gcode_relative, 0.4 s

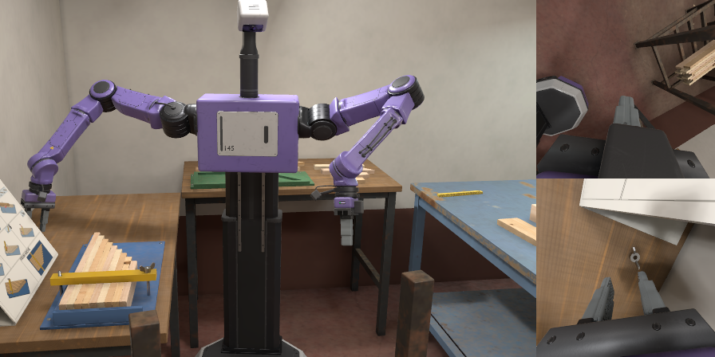R 225 -697 890, 10 -19 -98, 63 -75 21, 40. L 439 304 954, 33 3 -94, 89 -34 31, 0. Base. Camera 1846 132 1530, -96 -4 -27, -4 100 1

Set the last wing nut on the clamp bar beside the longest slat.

T1 G91 G1 X17.9 Y-8.9 Z0.6 A3.3 B1.7 C16.3 S39.7
T2 G91 G1 X0.0 Y0.0 Z0.0 A0.0 B0.0 C0.0 S0.3
